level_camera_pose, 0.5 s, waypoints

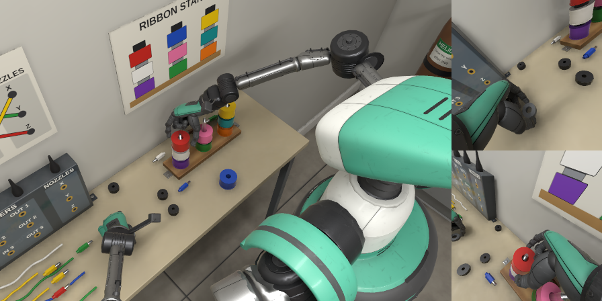R -72 939 750, -14 93 -34, -93 0 37, 43, tips 14 7 124, 15 86 126, 6 44 66, -10 41 58, -22 40 53. L -206 1067 494, 15 98 9, 55 -1 -83, 19, tips 15 -22 125, 15 -69 125, 6 -44 74, -10 -40 66, -22 -39 60. Base. Camera 1081, 5 80 60, 100 -7 0
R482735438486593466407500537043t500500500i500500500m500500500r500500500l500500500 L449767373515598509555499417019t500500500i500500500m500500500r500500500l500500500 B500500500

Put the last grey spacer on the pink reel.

R482735438486593466407500537047t500498500i500502500m500500508r500499507l500498506 L449765373516598509555499417002t501491498i501507498m500500495r500500494l501500496
